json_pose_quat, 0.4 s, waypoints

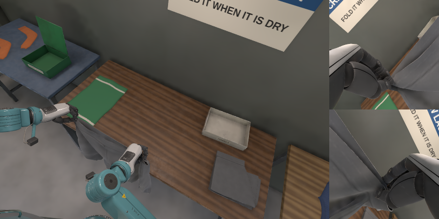R 472 -164 500, 30 -22 -93, 95 16 27, 0, tips 17 45 122, 22 58 126, 3 55 124. L 471 166 501, 27 -8 -96, -93 24 -28, 0, tips 13 -47 121, 21 -49 123, 6 -57 126. Base. Camera 277 -299 1166, 54 20 -81, 47 -88 10
{"right": {"position": [0.472, -0.164, 0.500], "rotation": [0.189, 0.649, 0.736, 0.015], "gripper": 0.000, "thumb": [0.017, 0.045, 0.122], "index": [0.022, 0.058, 0.126], "middle": [0.003, 0.055, 0.124]}, "left": {"position": [0.471, 0.166, 0.501], "rotation": [0.086, -0.604, 0.784, -0.115], "gripper": 0.000, "thumb": [0.013, -0.047, 0.121], "index": [0.021, -0.049, 0.123], "middle": [0.006, -0.057, 0.126]}, "base": [0.000, 0.000, 0.000]}

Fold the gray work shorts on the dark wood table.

{"right": {"position": [0.504, -0.165, 0.458], "rotation": [0.167, 0.654, 0.738, -0.007], "thumb": [0.020, 0.076, 0.104], "index": [0.019, 0.032, 0.112], "middle": [0.005, 0.044, 0.119]}, "left": {"position": [0.503, 0.167, 0.459], "rotation": [0.067, -0.607, 0.787, -0.087], "thumb": [0.020, -0.076, 0.104], "index": [0.020, -0.032, 0.113], "middle": [0.005, -0.042, 0.118]}}
